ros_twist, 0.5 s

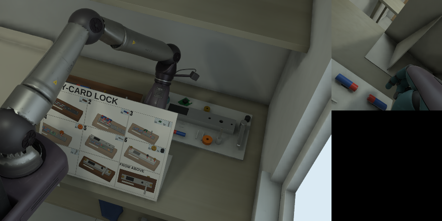R 532 -183 853, 0 0 -100, -98 -19 0, 34, tips 15 12 124, 15 80 126, 6 44 74, -10 40 66, -21 39 59. Base. Camera -358 -563 1938, 63 26 -73, 46 -88 9

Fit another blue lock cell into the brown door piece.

twist: {linear: {x: -0.001, y: 0.000, z: -0.008}, angular: {x: 0.00, y: 0.00, z: 0.00}}
gripper: {position: 0.014}
thumb: {thumb_x: 0.000, thumb_y: 0.019, thumb_z: 0.000}
index: {index_x: 0.000, index_y: -0.020, index_z: 0.000}
middle: {middle_x: 0.000, middle_y: 0.000, middle_z: 0.000}
ring: {ring_x: 0.000, ring_y: 0.000, ring_z: 0.000}
little: {little_x: 0.000, little_y: 0.000, little_z: 0.000}
cmd_vel: {linear: {x: 0.000, y: 0.000}, angular: {z: 0.000}}
